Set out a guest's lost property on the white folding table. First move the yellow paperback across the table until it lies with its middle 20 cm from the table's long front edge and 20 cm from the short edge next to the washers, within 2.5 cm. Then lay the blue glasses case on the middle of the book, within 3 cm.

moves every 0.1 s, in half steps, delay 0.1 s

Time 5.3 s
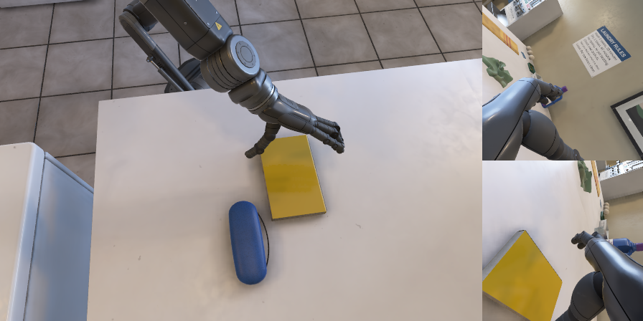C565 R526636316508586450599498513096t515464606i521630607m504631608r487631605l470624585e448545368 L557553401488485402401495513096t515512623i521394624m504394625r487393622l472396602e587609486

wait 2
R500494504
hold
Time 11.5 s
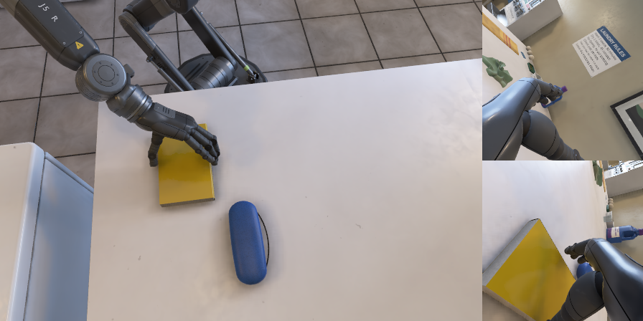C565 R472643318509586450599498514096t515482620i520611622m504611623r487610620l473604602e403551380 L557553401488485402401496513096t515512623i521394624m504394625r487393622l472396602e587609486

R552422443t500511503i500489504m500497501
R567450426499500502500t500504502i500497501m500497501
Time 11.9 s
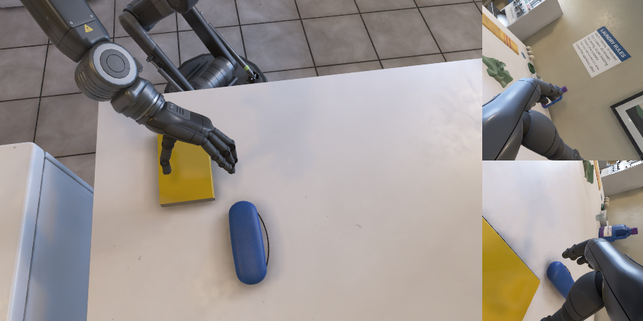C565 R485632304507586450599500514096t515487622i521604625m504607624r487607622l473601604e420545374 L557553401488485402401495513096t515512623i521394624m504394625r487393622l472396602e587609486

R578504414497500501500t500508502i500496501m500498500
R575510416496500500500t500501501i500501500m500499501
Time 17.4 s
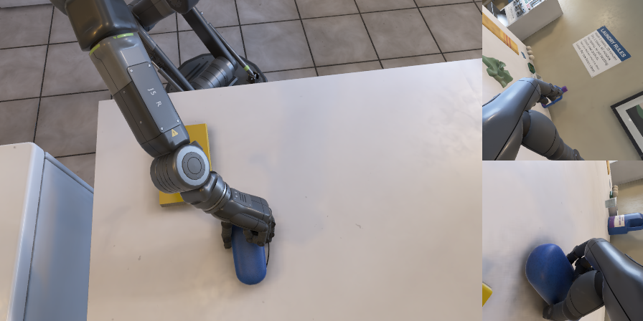C565 R505653278505585448599502514043t515505626i516581626m506544571r490540564l479539557e447571355 L557554401488485402401495513096t515512623i521394624m504394625r487393622l472396602e587609486

R498496504t501513499i501489499m500500497l501500497
R499486502t500516499i501488499m500500497r500500497l500500498
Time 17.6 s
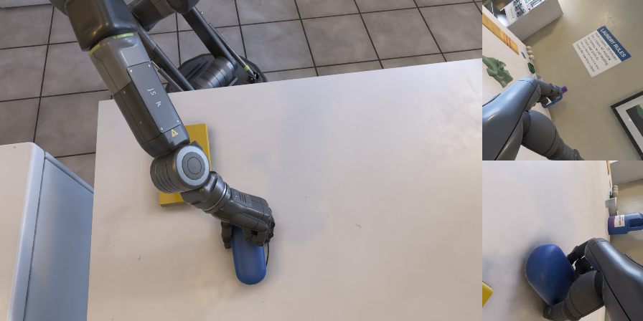C565 R505653278505585448599502514042t515505625i515579625m506544569r490540562l479539556e446571355 L557554401488485402401495513096t515512623i521394624m504394625r487393622l472396602e587609486

R499474502t500519498i501486498m500500497l500501498
R501456503t500520498i501485498m500500497r500501497l500501498
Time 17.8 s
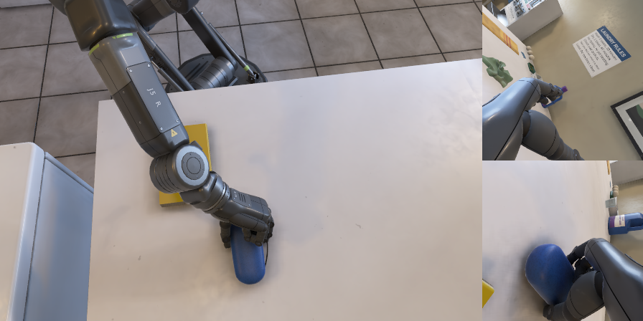C565 R505652278505585448599502514040t516506625i516578625m506544567r490540560l479539554e446570356 L557554400488485402401495513096t515512623i521394624m504394625r487393622l472396602e587609486

R500446504m500500497
R501446503
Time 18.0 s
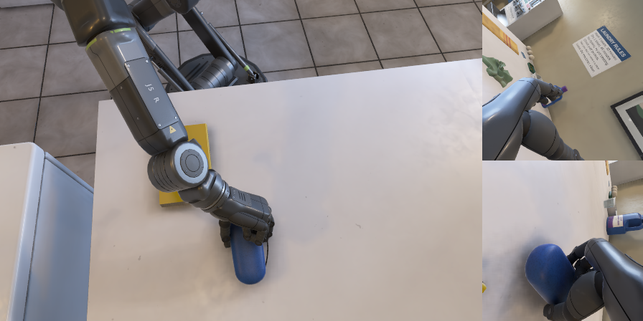C565 R505648278505585448599502514039t516506625i516577625m506544565r490540559l479540553e446566357 L557553401488485402401495513096t515512623i521394624m504394625r487393622l472396602e587609486

R501462503t500518499m500501498r500501498l500501499
R499480502
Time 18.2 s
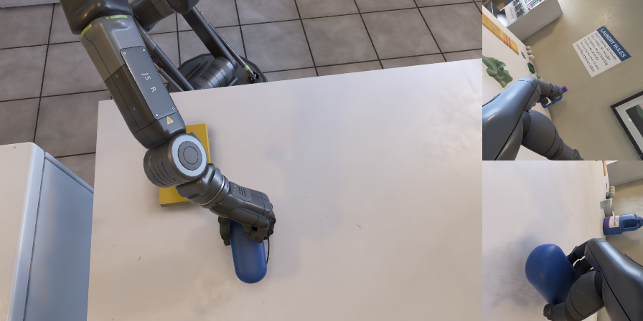C565 R505643278505585448599502514039t515506625i516576625m506544564r490540558l479540553e446564358 L557553401488485402401495513096t515512623i521394624m504394625r487393622l472396602e587609486

hold
Ri501488499r499501499l500501499
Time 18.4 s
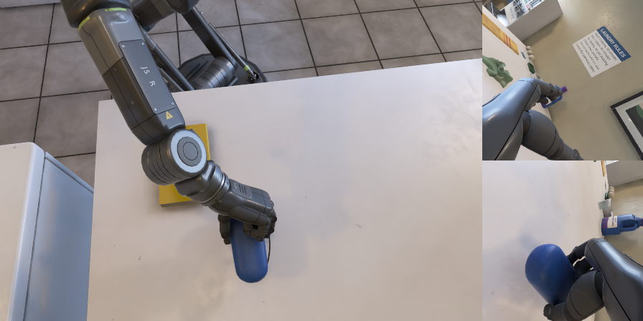C565 R505642278505585448599502514040t515506625i516576625m506545563r490541557l478541552e446564358 L557553401488485402401495513096t515512623i521394624m504394625r487393622l472396602e587609486

hold
hold
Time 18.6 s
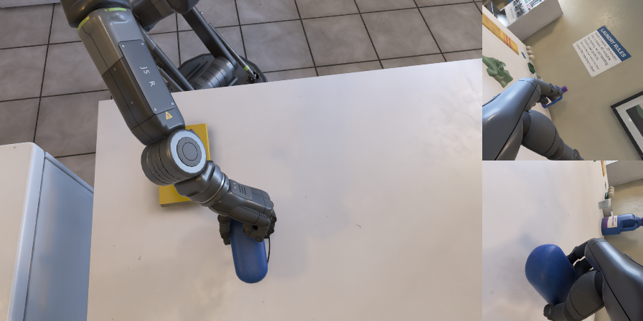C565 R505642278505585448599502514040t515506625i516576625m506545563r490542556l478542551e446564358 L557554401488485402401495513096t515512623i521394624m504394625r487393622l472396602e587609486

R492492516
R481488531
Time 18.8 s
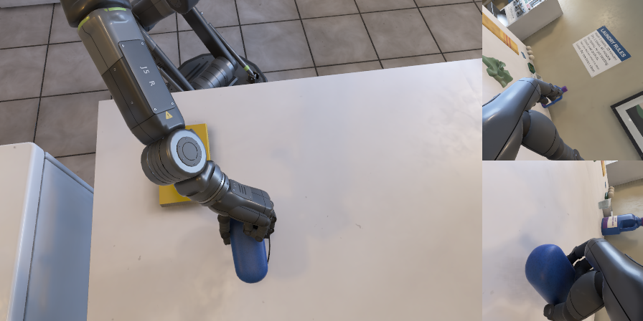C565 R505642279505585448599502514040t515506625i516576625m506545563r490542556l478542551e446563358 L557554401488485402401495513096t515512623i521394624m504394625r487393622l472396602e587609486

R460482549499500497500
R447478567500500496500
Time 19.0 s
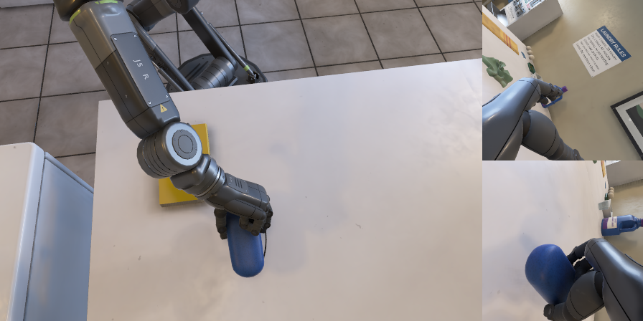C565 R501641283505585448599502513040t515506625i516576625m506545563r490542556l478542551e440560360 L557554401488485402401495513096t515512623i521394624m504394625r487393622l472396602e587609486

R438478581501502494500
R434480588501502494500
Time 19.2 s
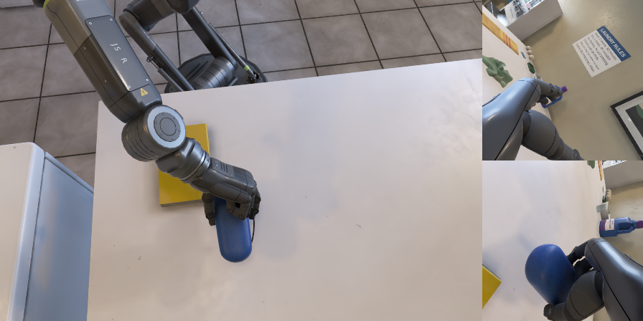C565 R495639291507585448599499513040t515506625i516576625m506545563r490542556l478542551e430555364 L557553401488485402401496513096t515512623i521394624m504394625r487393622l472396602e587609486

R432484589
R432488589502500496500
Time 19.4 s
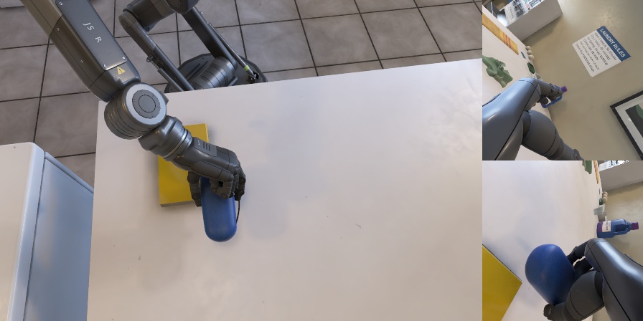C565 R488637299509585448599497513040t515506625i516576625m506545563r490542556l478542551e420552369 L557553401488485402401495513096t515512623i521394624m504394625r487393622l472396602e587609486

R433496587502502496500
R433508585503502495500t501519499r500501499
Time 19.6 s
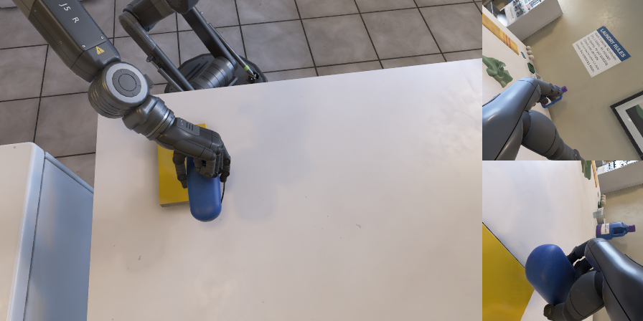C565 R482637308510585448599496512040t515506625i516576625m506545563r490542556l478542551e411551375 L557553401488485402401495513096t515512623i521394624m504394625r487393622l472396602e587609486

R441526574
R456540558502500496500
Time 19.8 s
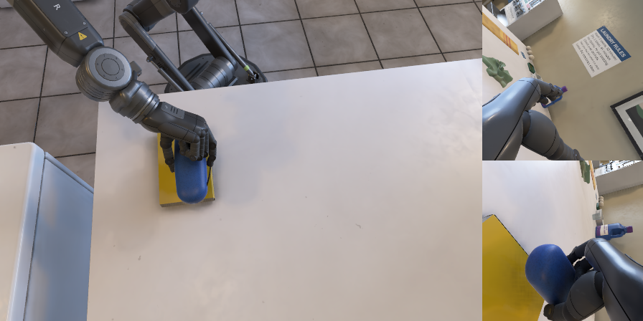C565 R476639316512585448599493512040t515506625i516576625m506545563r490542556l478542551e402553380 L557553401488485402401495513096t515512623i521394624m504394625r487393622l472396602e587609486

R473542536
R489534517
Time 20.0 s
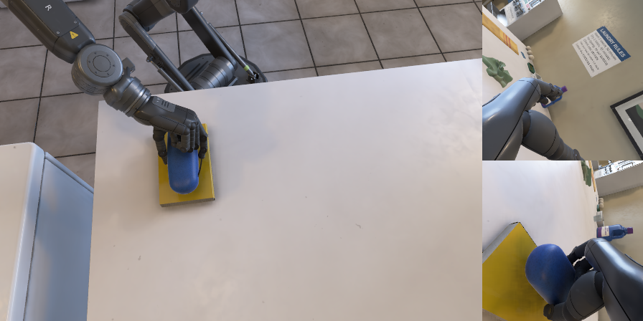C565 R472644320513585448599492512040t516506625i516576625m506545563r490543556l478542551e398556381 L557553401488485402401496513096t515512623i521394624m504394625r487393622l472396602e587609486

R496522505
R499512502
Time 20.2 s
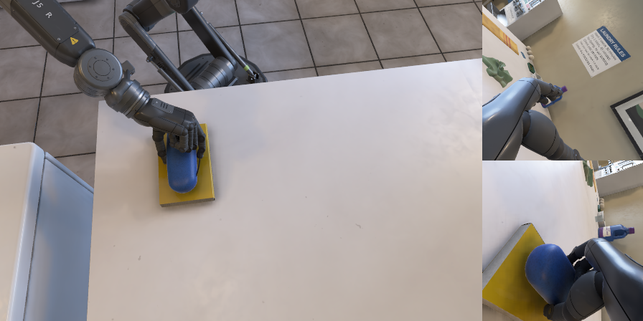C565 R472647320513585449599492512040t516506625i516576625m506545563r490543556l478542551e397558380 L557553401488485402401495513096t515512623i521394624m504394625r487393622l472396602e587609486

R499504502
hold
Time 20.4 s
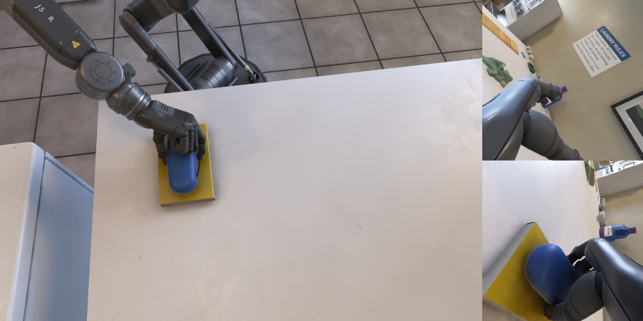C565 R472647320512585449599493512040t515506625i516576625m506545563r490543556l478542551e397559380 L557553401488485402401495513096t515512623i521394624m504394625r487393622l472396602e587609486

hold
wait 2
R500498500
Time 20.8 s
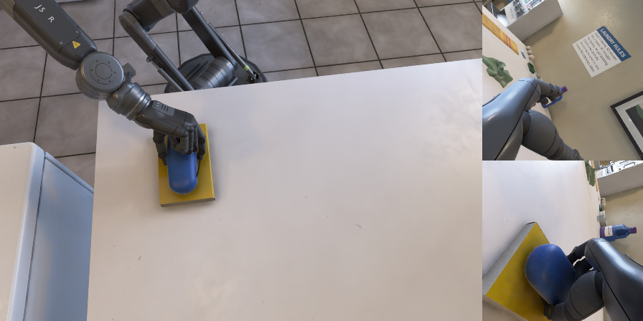C565 R472647320512585449599493512040t515506625i516576625m506545563r490543556l478542551e397559380 L557553401488485402401495513096t515512623i521394624m504394625r487393622l472396602e587609486

hold
Rt502518499
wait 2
R501500503t501509500i500494500
Rt499500500i500499500
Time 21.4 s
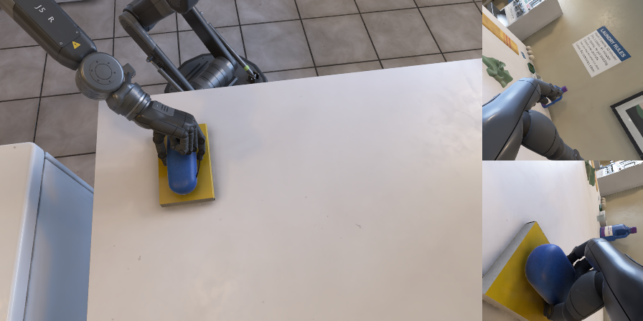C565 R472647320512585449599493512040t515506625i516576625m506545563r490543556l478542551e397559380 L557553401488485402401495513096t515512623i521394624m504394625r487393622l472396602e587609486

Rt500499500i500501500
R500500500t500499500i500501500
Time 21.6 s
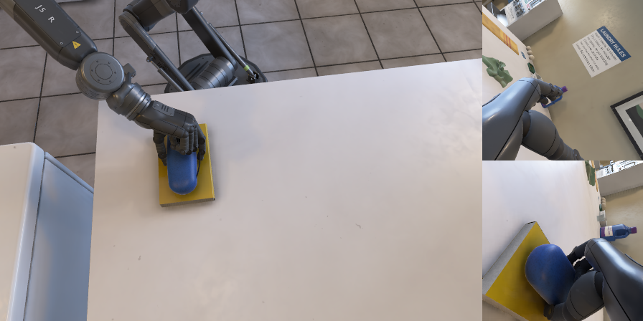C565 R472648320512585449599493512042t515505624i516578625m506545563r490543556l478542551e397559380 L557553401488485402401495513096t515512623i521394624m504394625r487393622l472396602e587609486

Rt501499500i500501500
Rt501498500i500502500
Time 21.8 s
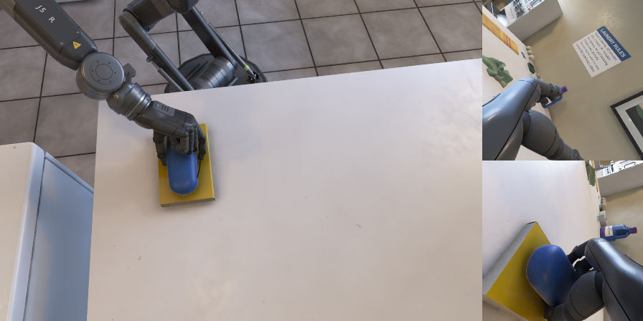C565 R472648320512585449599493512044t514504624i516579625m506545563r490543556l478542551e397559380 L557553401488485402401495513096t515512623i521394624m504394625r487393622l472396602e587609486

Rt501492500i500513500m500499504r500500503l501498502
R501498503t502485499i500522500m500500506r500499503l500499503
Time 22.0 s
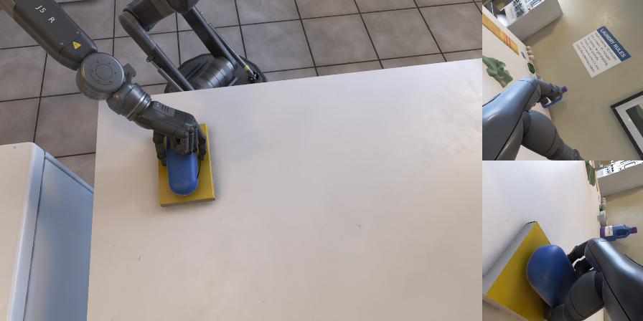C565 R472648320512585449599493512045t514503624i516581625m506545563r490543556l478542551e397559380 L557553401488485402401495513096t515512623i521394624m504394625r487393622l472396602e587609486

R501486503t502481496i500520499m500500506r500498507l501498506
R501468503t503484495i500514498m500500506r500499504l500500504
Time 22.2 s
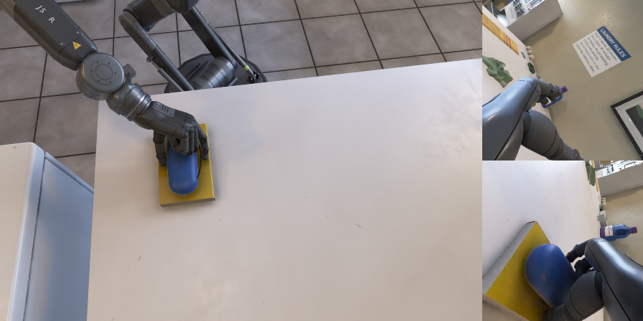C565 R472648320512585449599493512063t515493624i516598626m506545568r490542558l478540553e397559380 L557553401488485402401495513096t515512623i521394624m504394625r487393622l472396602e587609486

R502442501t500495498m500499505l500500502
R501424503t501502501m500499504r500500502l500500502
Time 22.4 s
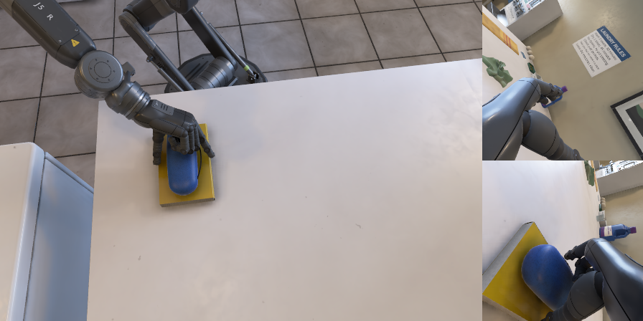C565 R472644320512585449599493512075t517483621i516602625m506544571r490541562l478540556e398555382 L557553401488485402401495513096t515512623i521394624m504394625r487393622l472396602e587609486

R501412503
R501408503t499504502r500500502
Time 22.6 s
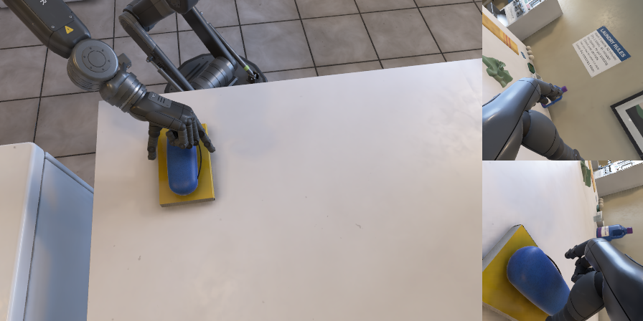C565 R472636320512585449599493512075t516485622i516605624m506544573r490541563l478540557e400548386 L557553401488485402401495513096t515512623i521394624m504394625r487393622l472396602e587609486

R502410501r500500502l501500501
R502416501r500500502l501500501
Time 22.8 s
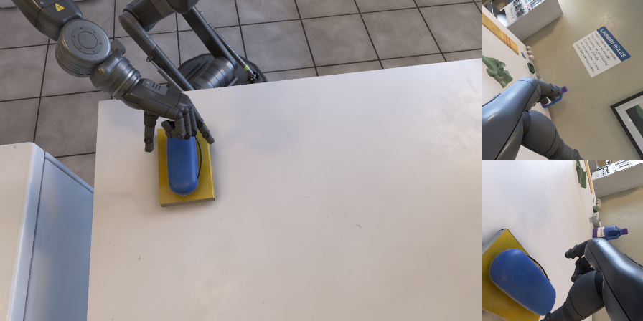C565 R472627320512585449599493512073t516487623i516605624m506544574r490541564l478540558e402542390 L557553401488485402401495513096t515512623i521394624m504394625r487393622l472396602e587609486

R500434500
R499456502r500499501l500499501
